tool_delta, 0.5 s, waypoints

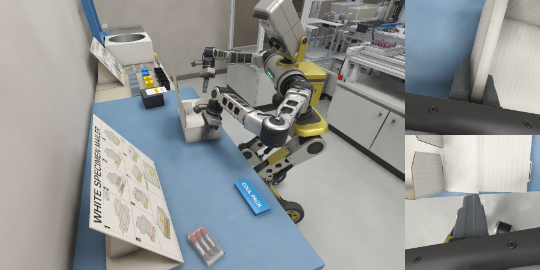R -3 540 1164, -18 86 -48, -38 39 84, 0. L -13 595 806, -35 93 -8, -23 -1 97, 9. Base. Camera 1399, -2 59 81, 100 3 0

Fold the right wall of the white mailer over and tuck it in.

R485503500511501541500 L498499512501501499491 B500500500
